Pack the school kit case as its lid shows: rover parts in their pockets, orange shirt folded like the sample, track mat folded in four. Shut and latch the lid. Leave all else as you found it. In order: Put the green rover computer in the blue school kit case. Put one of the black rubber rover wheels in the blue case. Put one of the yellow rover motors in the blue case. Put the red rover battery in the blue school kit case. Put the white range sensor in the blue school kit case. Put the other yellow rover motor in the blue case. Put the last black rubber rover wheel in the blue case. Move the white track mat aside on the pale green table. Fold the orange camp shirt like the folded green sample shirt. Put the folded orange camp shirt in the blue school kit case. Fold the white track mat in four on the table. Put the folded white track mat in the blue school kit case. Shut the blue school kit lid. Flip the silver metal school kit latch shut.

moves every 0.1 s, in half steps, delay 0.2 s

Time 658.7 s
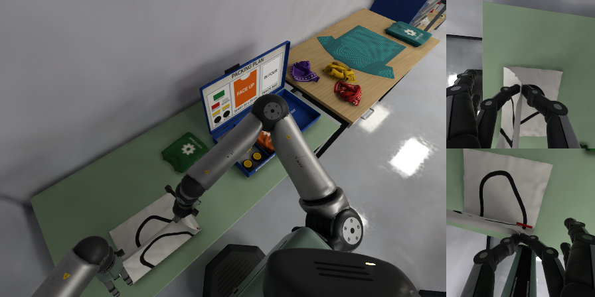C558 R461706307479598495555516582000t500491645i523578645m500503648r477577645e530599348 L407707260479597490436493576000t500510646i523422645m500493648r477423645e406606204

hold
hold
hold
hold
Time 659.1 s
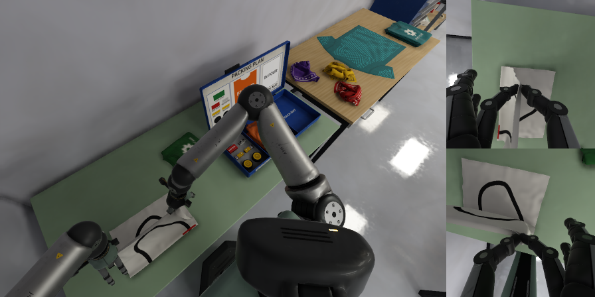C558 R459706310479598495555516582000t500491645i523578645m500503648r477577645e529598350 L404707262479597490436493576000t500510646i523422645m500493648r477423645e404606205

hold
hold
hold
hold
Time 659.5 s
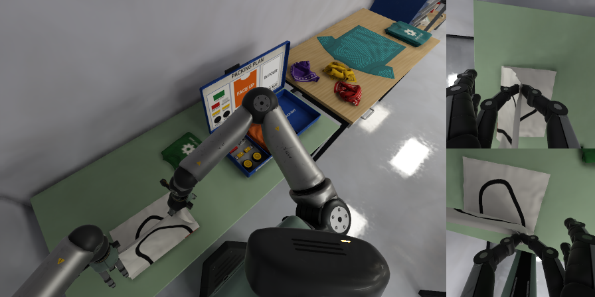C558 R458706311479598495555516582000t500491645i523578645m500503648r477577645e529599350 L404707263479597490435494576000t500510646i523422645m500493648r477423645e404606206

hold
hold
hold
hold
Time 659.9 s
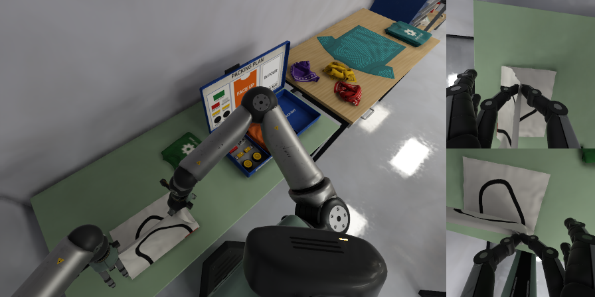C558 R459706310479598495555516582000t500491645i523578645m500503648r477577645e529599350 L404707262479597490435493576000t500510646i523422645m500493648r477423645e404606205

hold
R504498498
hold
L503498500
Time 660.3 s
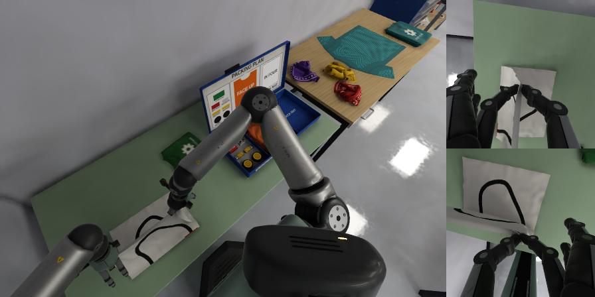C558 R459706310479598495555516582000t500491645i523578645m500503648r477577645e529599350 L404707263479597490435494576000t500510646i523422645m500493648r477423645e404606205

hold
hold
hold
hold
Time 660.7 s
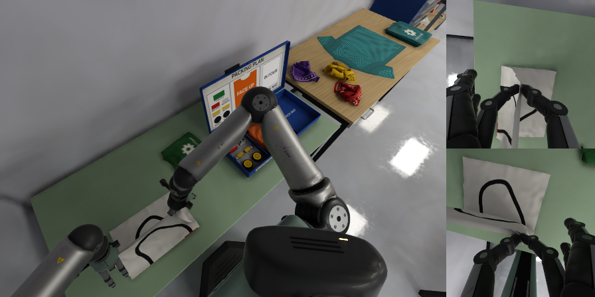C558 R459706310479598495555516582000t500491645i523578645m500503648r477577645e529599350 L404707263479597490435493576000t500510646i523422645m500493648r477423645e404606206

hold
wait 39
R489508514501502498500 L489508514
R475518529502502497500 L474516528
R469522534501504496500 L467522533498500499500
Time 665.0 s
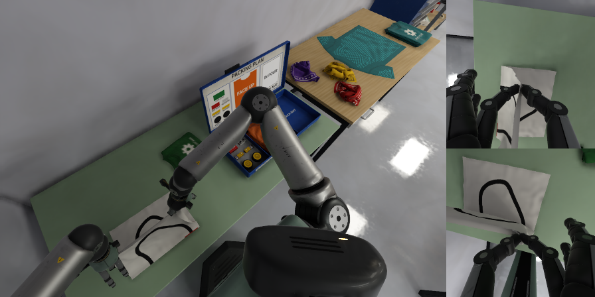C558 R458707311479598495556516581000t500491645i523578645m500503648r477577645e528599350 L403708264479597490435493576000t500510646i523422645m500493648r477423645e404606207

R470522533501504496500 L469522534
R470520533502502497500 L470520533500498500500
R473520529502502497500 L474518531500498500500
R477524527502504497500 L477522527
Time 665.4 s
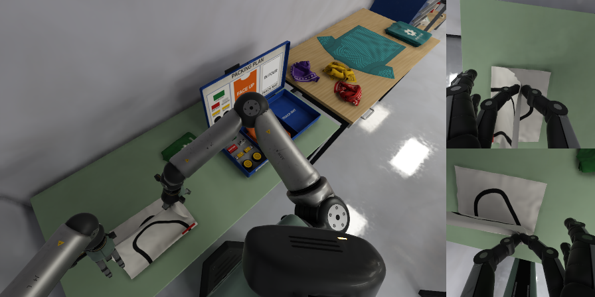C558 R450712319483598496558513580000t500491645i523578645m500503648r477577645e523604349 L396713272480597489435495576000t500510646i523422645m500493648r477423645e403609214

R479530524504504495500 L478528526
R481532526504504495500 L479532524500500500500
R479532524502504497500 L480532523e501516541
R481532526502504497500 L482530524500500500500
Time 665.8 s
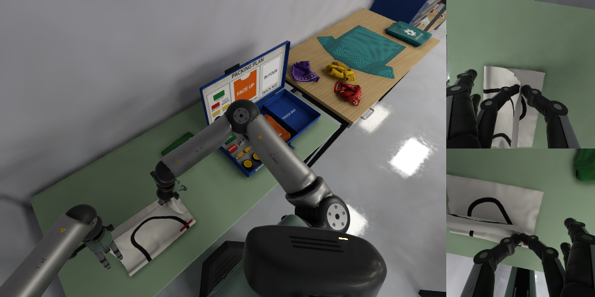C558 R445719325486599499561509579000t500491645i523578645m500503648r477577645e517609346 L390720278480597489435496576000t500510646i523422645m500493648r477423645e403613222

R482532524502504497500 L481530526
R482532524502504497500 L479532524500500500500e498536536
R482532524502502497500 L480530523e495544529
R483532522501504496500 L483530520498500499500
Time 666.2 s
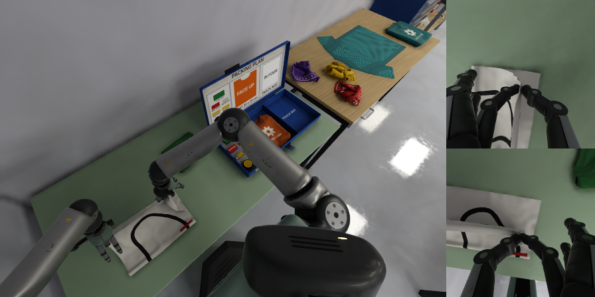C558 R440726331489599500563507577000t500491645i523578645m500503648r477577645e511615344 L385727283481597488435496576000t500510646i523422645m500493648r477423645e403617229

R487530518501504496500 L486530515
R488530516502504497500e480546490 L488530516
R490532517502504497500e478548486 L488532516500500500500
R490532517501504496500e478550483 L488532516500500497500e504534528
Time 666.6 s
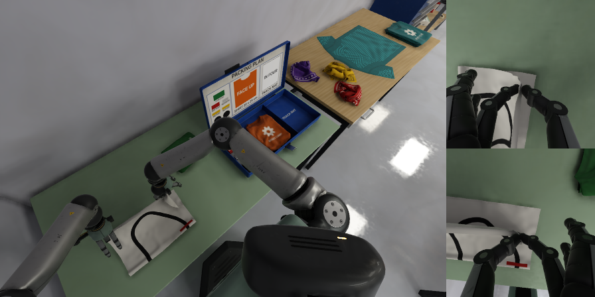C558 R436733335492600501565504576000t500491645i523578645m500503648r477577645e507623341 L381735288482597487435498576000t500510646i523422645m500493648r477423645e403624235

R488530516502502497500e479552481 L486530515e502544524
R488532516504502495500e477556477 L486530515498500499500
R489530514501504496500e478552473 L489530514498500499500
R496518509e487532480 L496516509
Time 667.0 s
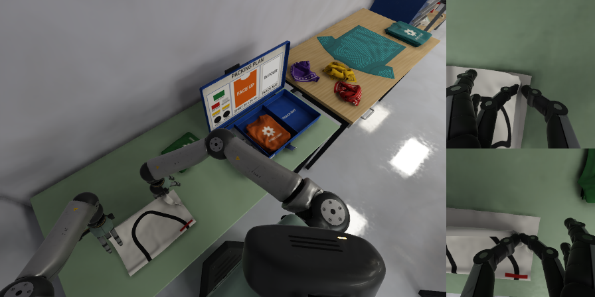C558 R432741339496600502567501574000t500491645i523578645m500503648r477577645e502634337 L378742291484598486434500576000t500510646i523422645m500493648r477423645e403631240

Re497516490
hold
L501496498
hold
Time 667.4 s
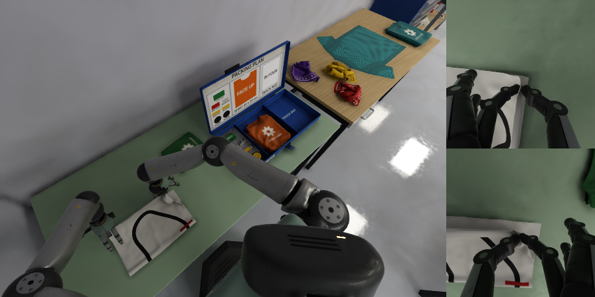C558 R431744340497600502568500573000t500491645i523578645m500503648r477577645e501638336 L377744293484598486435500576000t500510646i523422645m500493648r477423645e404633242

hold
R504498501501500498500 L503498500
hold
R506498499
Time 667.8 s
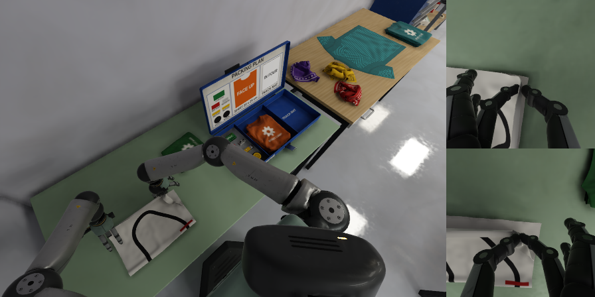C558 R431744340498600502568500573000t500491645i523578645m500503648r477577645e501638335 L377745293484598486435500576000t500510646i523422645m500493648r477423645e404633242

hold
hold
hold
hold
hold
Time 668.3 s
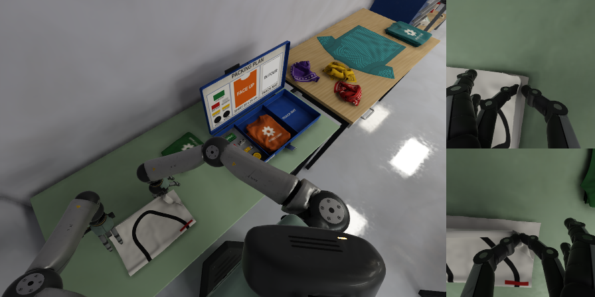C558 R431743340498600503568500573000t500491645i523578645m500503648r477577645e501638335 L377745293484598486435500576000t500510646i523422645m500493648r477423645e404633242

hold
hold
hold
hold
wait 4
